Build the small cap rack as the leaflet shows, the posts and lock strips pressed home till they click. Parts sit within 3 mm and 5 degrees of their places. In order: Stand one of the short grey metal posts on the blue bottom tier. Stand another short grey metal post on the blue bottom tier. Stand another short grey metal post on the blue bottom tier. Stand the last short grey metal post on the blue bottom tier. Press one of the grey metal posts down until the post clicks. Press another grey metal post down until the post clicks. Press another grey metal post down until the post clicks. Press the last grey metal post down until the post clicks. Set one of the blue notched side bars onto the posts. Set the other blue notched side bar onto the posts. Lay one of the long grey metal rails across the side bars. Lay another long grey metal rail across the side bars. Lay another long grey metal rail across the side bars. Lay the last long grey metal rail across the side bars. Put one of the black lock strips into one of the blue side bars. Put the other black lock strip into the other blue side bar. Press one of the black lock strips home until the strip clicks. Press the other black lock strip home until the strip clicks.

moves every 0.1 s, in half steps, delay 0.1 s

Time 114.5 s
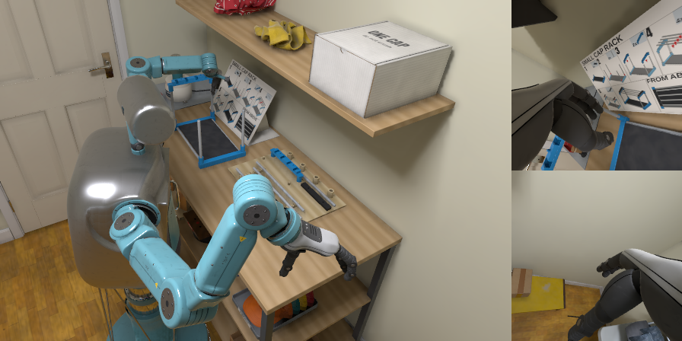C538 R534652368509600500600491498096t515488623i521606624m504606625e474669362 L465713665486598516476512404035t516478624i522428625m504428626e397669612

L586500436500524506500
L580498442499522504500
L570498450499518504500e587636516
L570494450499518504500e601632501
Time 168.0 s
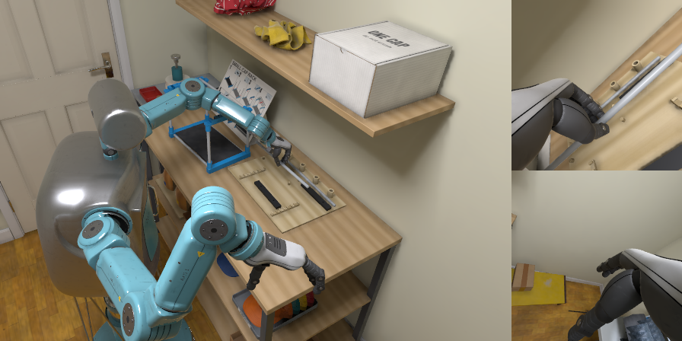C538 R519652361509600500600491499096t515488623i521606624m504606625e458669354 L535739575501600501415502448005t515464624i521444626m505444625e445674588

L483398512501498497500e471452509
L476400518503498497500
L468404523
L457410531503498497500
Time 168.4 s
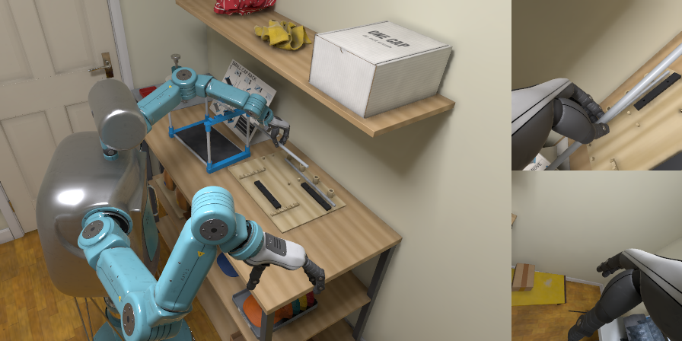C538 R519652361509600500600491499096t515488623i521606624m504606625e458669354 L531720577503600502415504447005t515464624i521444626m505444625e440667590

L446424541503498497500
L436438548503498497500
L428454557503498497500t500485495
L421468562503498497500
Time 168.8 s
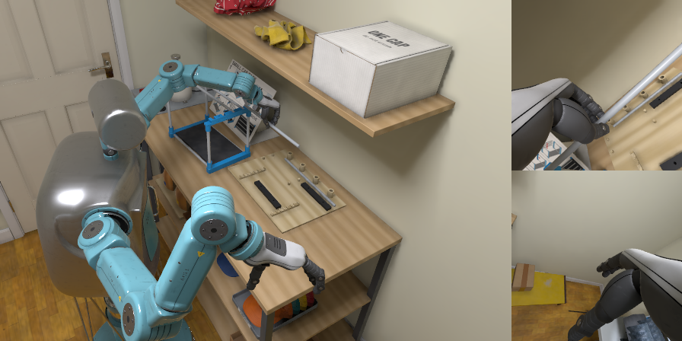C538 R519652361509600500600491499096t515488623i521606624m504606625e458669354 L519702587506600505416508446005t515464624i521444626m505444625e424664599

L420482564503498497500e413522535
L421492566503496497500
L421498566503498497500
L419502568503498497500
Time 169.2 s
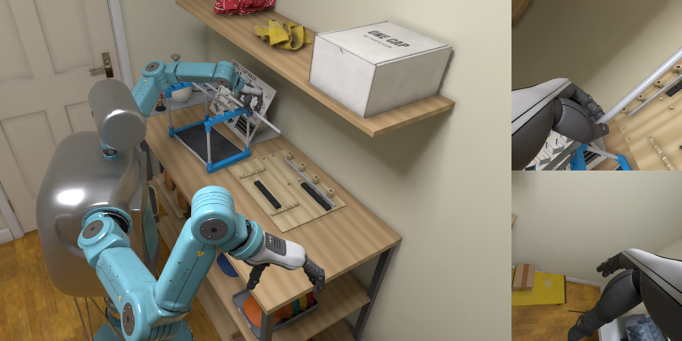C538 R519652361509600500600491499096t515488623i521606624m504606625e458669354 L502699601509599507417512445005t515464624i521444625m505444625e406672606

L420504570
L421506568502498499500
L421508568504498499500
L421510568504498499500
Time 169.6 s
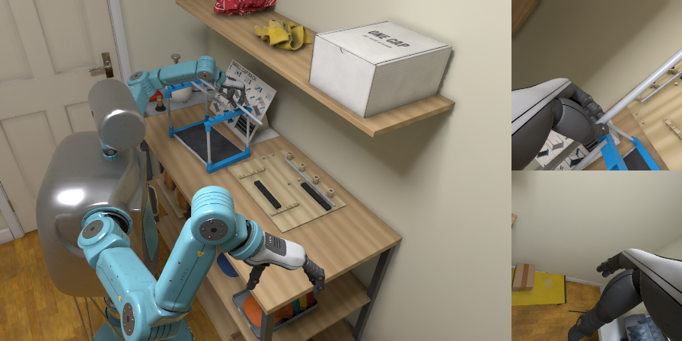C538 R519652361509600500600491499096t515488623i521606624m504606625e458669354 L487700614511599509418514444005t515464624i521445625m505444625e394681608

L421510568501498497500
L421510568501496497500
L421510568e455556485
L421510568504498499500
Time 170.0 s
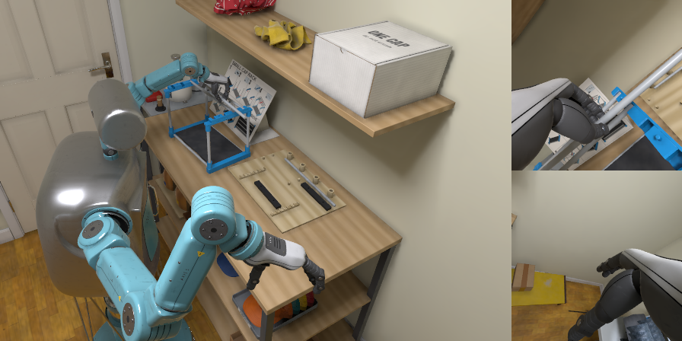C538 R519652361509600500600491499096t515488623i521606624m504606625e458669354 L471702628513599510419517443005t515464624i521445625m505444625e381694606

L422514565504498499500
L425516560503496497500
L440522547
L457524531504498499500t502485495i499510496
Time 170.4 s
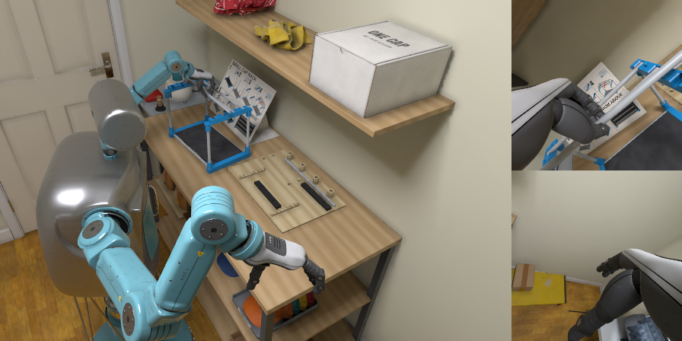C538 R519652361509600500600491499096t515488623i521606624m504606625e458669354 L453705643515598513421520442005t514464624i521445625m505444625e371705601

L480516515e491520490
hold
hold
hold
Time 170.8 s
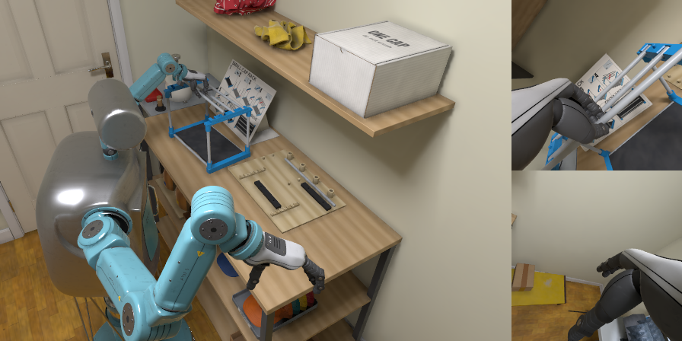C538 R519652361509600500600491499096t515488623i521606624m504606625e458669354 L449708647515598514421521442004t515464624i521445625m505444625e370708600

hold
L502504499497498499500
L502508499497496499500
L502514499
L501516497500498500500
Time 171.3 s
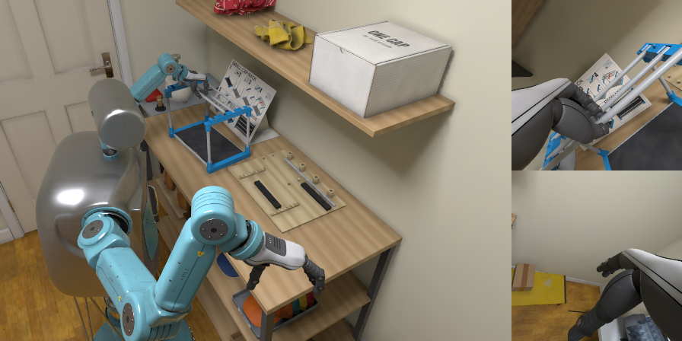C538 R519652361509600500600491499096t515488623i521606624m504606625e458669354 L449709646515598513422520441004t515464624i521445625m505444625e370708600

L499518498
L500516500
L500514500
L500510500t502488496i500507497m500504498
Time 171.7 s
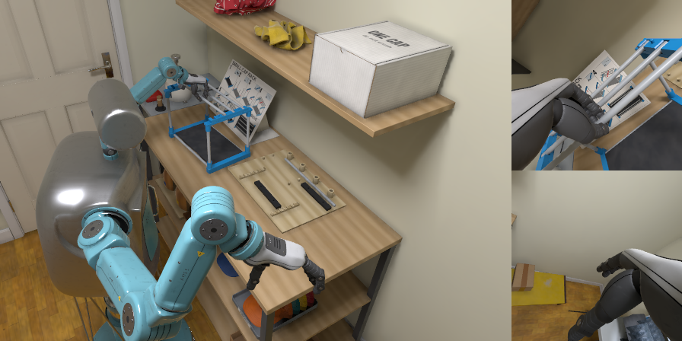C538 R519652361509600500600491499096t515488623i521606624m504606625e458669354 L449713646515598514423520440004t515464624i521445625m505444625e368710599

Lt501496499i500502499m500501499
Lt500501500i500499500m500499500
Lt500501500i500499500m500499500
Lt500502500i500498500m500498500
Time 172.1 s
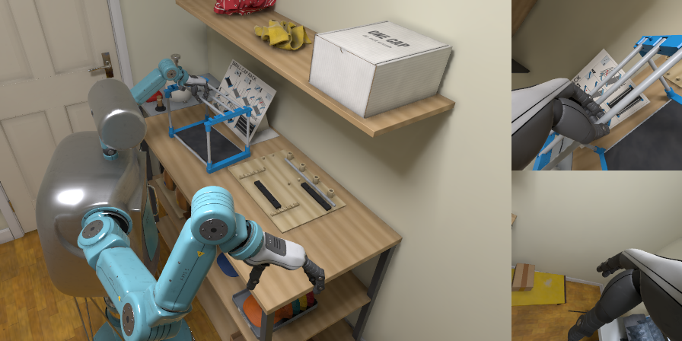C538 R519652361509600500600491499096t515488623i521606624m504606625e458669354 L449714646515598514423520440007t515466624i521443625m504443625e368710599

Lt500502500i500498500m500497500
Lt500505500i500493500m500494500
Lt500506500i500493500m500493500
Lt500504500
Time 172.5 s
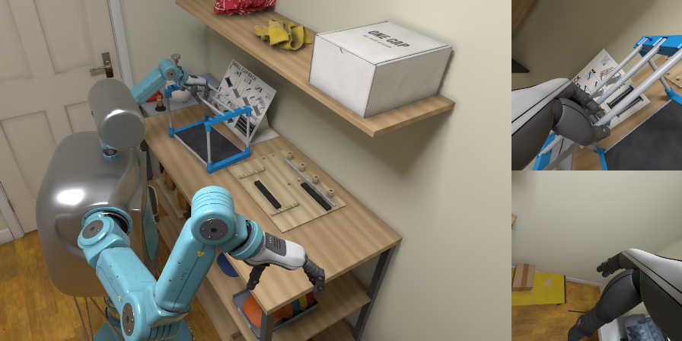C538 R519652361509600500600491499096t515488623i521606624m504606625e458669354 L449713646515598514423520440016t515469624i521439625m504438625e368710599

Lt500501500
hold
hold
L500482500
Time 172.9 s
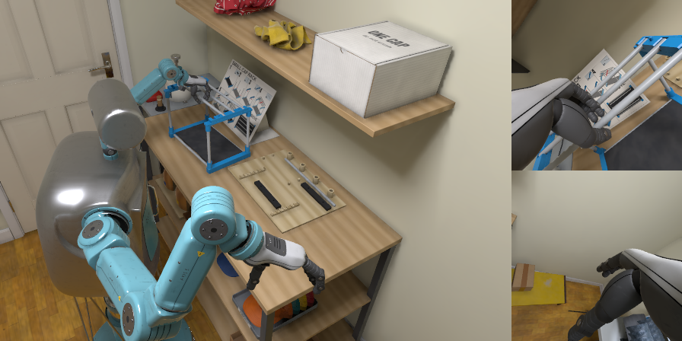C538 R519652361509600500600491499096t515488623i521606624m504606625e458669354 L449713646515598514423520440022t515472624i521435625m504435625e368710599

L502462499
L513454496
L529454493e532474519
L548454486498500501500
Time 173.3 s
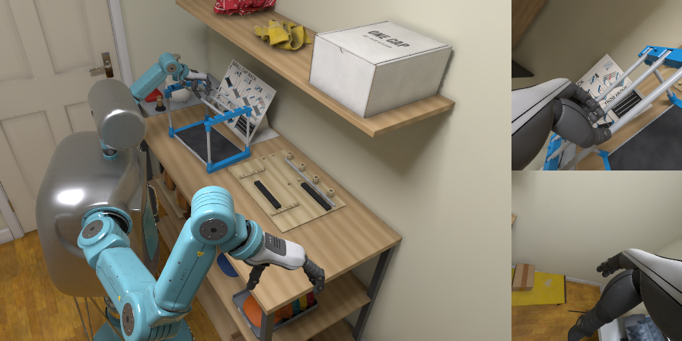C538 R519652361509600500600491499096t515488623i521606624m504606625e458669354 L452705645515598514423520440022t515472624i521435625m504435625e372705602

L562456484
L561466486
L549478490
L526490496500502500500
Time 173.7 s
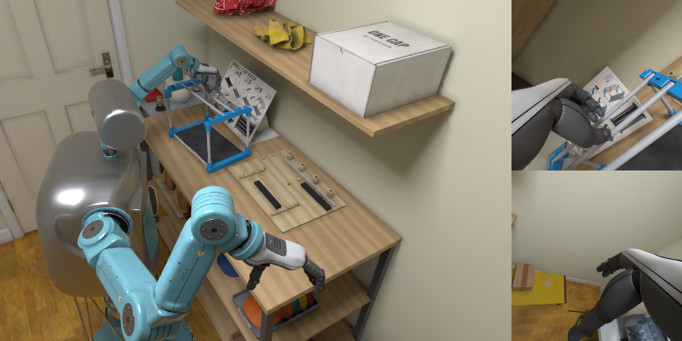C538 R519652361509600500600491499096t515488623i521606624m504606625e458669354 L463698643515598513423519440022t515472624i521435625m504435625e379697605

L508498499
L500500500500500500500
hold
hold
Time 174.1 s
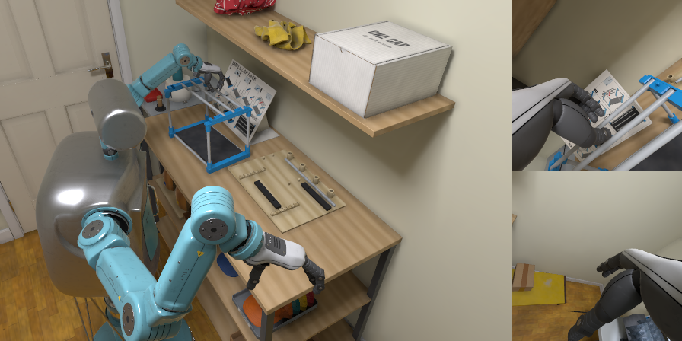C538 R519652361509600500600491499096t515488623i521606624m504606625e458669354 L465697642515598512422519440022t515472624i521435625m504435625e381694606

Lt500501500i500498500m500501500
Lt500510502i499488503m500508494
Lt500524502i497473502m501521476
Lt500534499i495466498m501521459
Lt501531497i495473496m502512462
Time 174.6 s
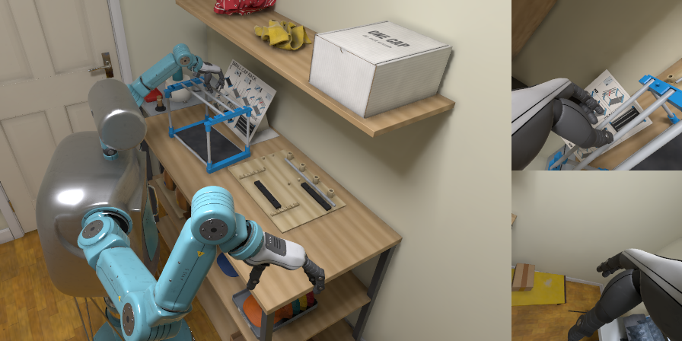C538 R519652361509600500600491499096t515488623i521606624m504606625e458669354 L465697642515598513422519440039t515487627i519416628m505451609e381695606

Li497485496m501501476
Lm500499489
Lm500500495
Lt500501500m500500497
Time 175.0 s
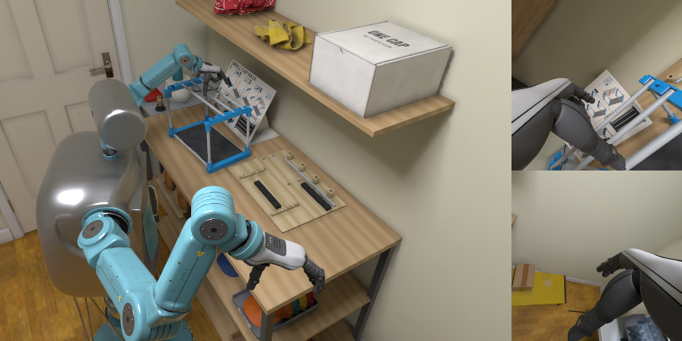C538 R519652361509600500600491499096t515488623i521606624m504606625e458669354 L465697642515598513422519440070t515511623i516395624m506456577e381695606

hold
hold
hold
B504500500
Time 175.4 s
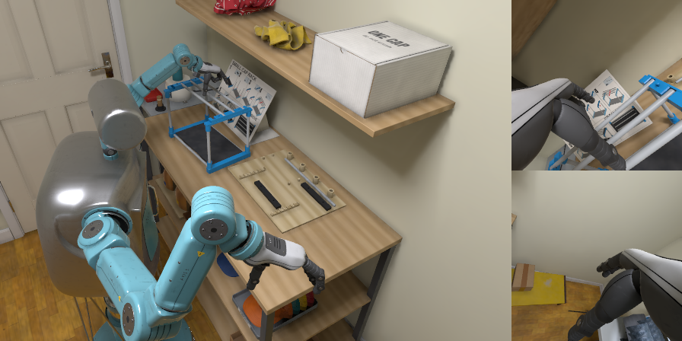C538 R519652361509600500600491499096t515488623i521606624m504606625e458669354 L465697642515598513422519440072t515512623i516395624m506456574e381695606

B515500500
B530499499
B542499499
B543499499
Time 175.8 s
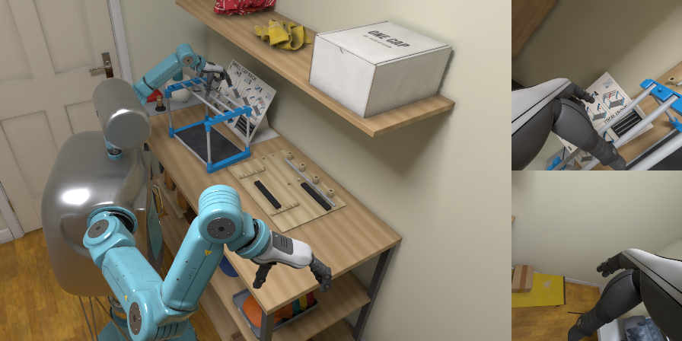C538 R527652362509600500600491499096t515488623i521606624m504606625e469669355 L473697643515598513422520440072t515512623i516395624m506456574e392695607

B535499499
B519499500
hold
hold
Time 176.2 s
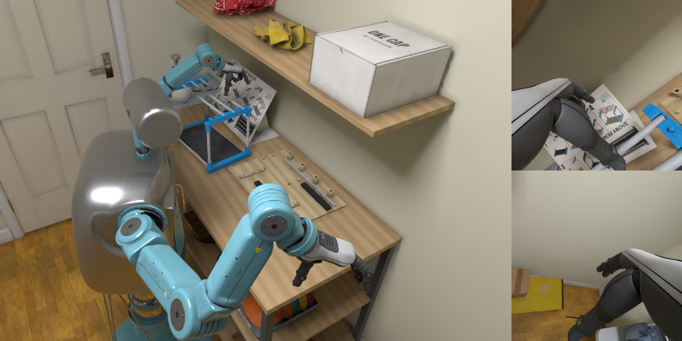C538 R541652363508600500600492499096t515488623i521606624m504606625e480669356 L488697645514598512422519440072t515512623i516395624m506456574e402694609

hold
hold
hold
hold
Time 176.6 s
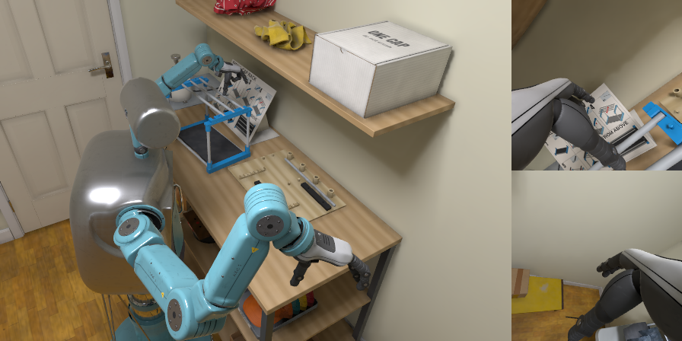C538 R540652363509600500600491499096t515488623i521606624m504606625e479669356 L486697645515598512422519440072t515512623i516395624m506456574e402695609

hold
hold
hold
hold
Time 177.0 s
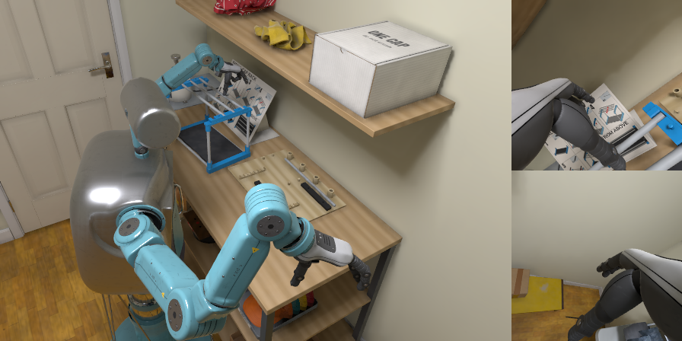C538 R540652363509600500600491499096t515488623i521606624m504606625e479669356 L486697645515598512422519440072t515512623i516395624m506456574e402695609

hold
hold
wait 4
L523502488t500493502i500512502
L548506474t500487502i500517499
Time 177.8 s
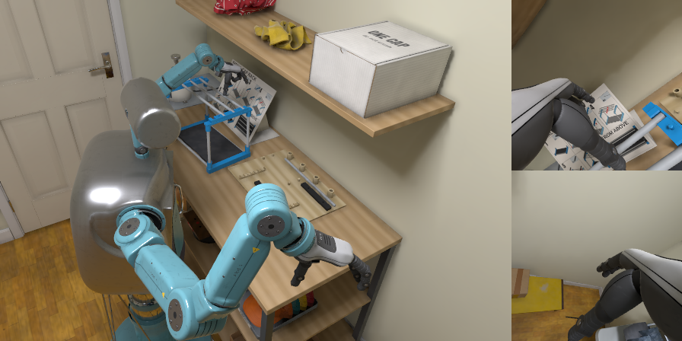C538 R540652363509600500600491499096t515488623i521606624m504606625e479669356 L488697644515598512422519440069t515511623i516397624m506456574e402694609

L571510460499502503500t500488501i500516496
L582512454t500490500i500512488
L587514451499502503500i501512485
L589516450498502501500i501510488
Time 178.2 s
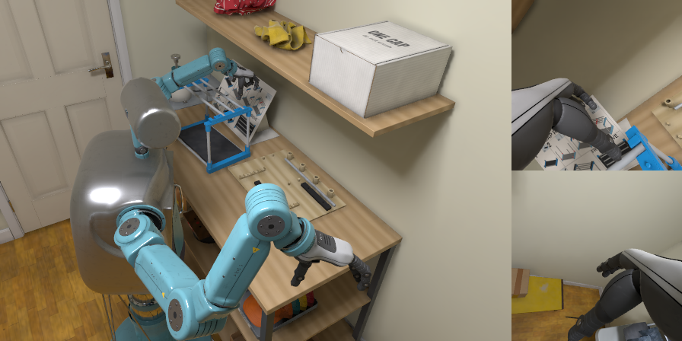C538 R540652363509600500600491499096t515488623i521606624m504606625e479669356 L502699636513598512421518441045t515497627i516417617m506456574e408687610

L590518447498502501500t500500497i501510494
L588522446497502503500t500496493i501509498
L586524447t500489486i500505500e570456490
L586528447498504501500t500489484i500505500e571460485
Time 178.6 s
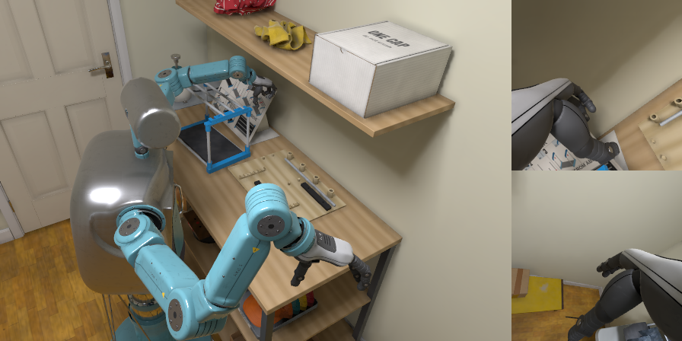C538 R540652363509600500600491499096t515488623i521606624m504606625e479669356 L520704625511599510420515442035t516493621i517430608m506456574e422678610

L584532447496504501500t500490488i500504500
L579540447497504503500t501491494
L578546449497502503500t501491498
L574552450497504503500
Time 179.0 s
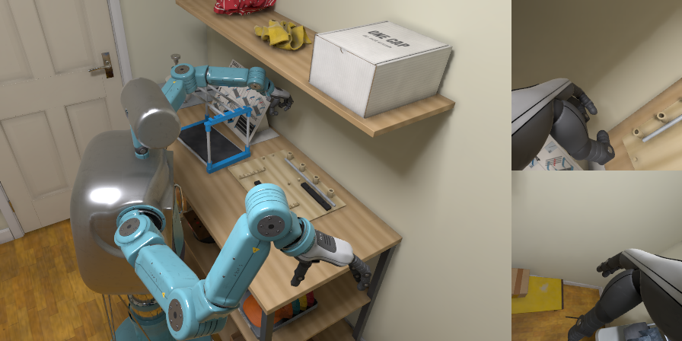C538 R540652363509600500600491499096t515488623i521606624m504606625e479669356 L540712612509599507419511443017t517478607i517434608m506456574e442670604

L570560452497504503500t500501499i501503499m500500499
L565568455497504503500t500501500i500501500m500500501
L558576460497504503500t501498500m500500501e565514466
L551580462497504503500
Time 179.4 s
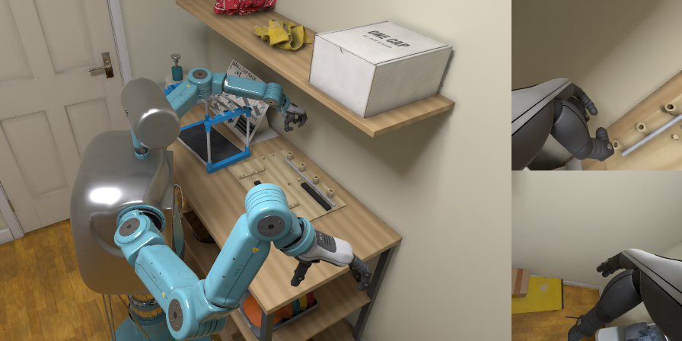C538 R540652363509600500600491499096t515488623i521606624m504606625e479669356 L553727603506600504417507445015t517476606i518436608m506457574e458672597

L543586469497502503500t501495500
L536594474497502503500t500498499i501502499m500500499
L527598481497504503500t500495498i501505498m500500497
L520600485497504503500t500499500i500499500m500499500e537548473
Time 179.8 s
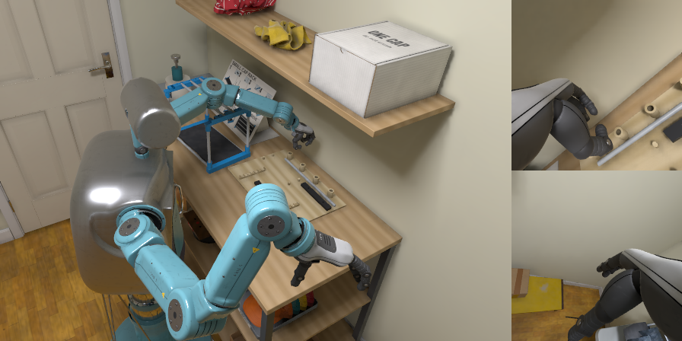C538 R540652363509600500600491499096t515488623i521606624m504606625e479669356 L561743597503600502416504447011t518472606i518436607m506457574e466678592

L515600489499502503500m500500501e532546470
L510596492499502503500i499497501
L505580496499502503500
L502560499499502503500
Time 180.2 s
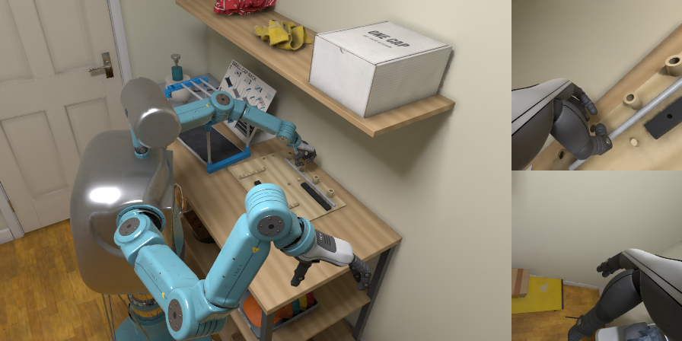C538 R540652363509600500600491499096t515488623i521606624m504606625e479669356 L563764595500600500414501448010t518471606i518435608m506456574e473689586

L502532499
hold
hold
hold
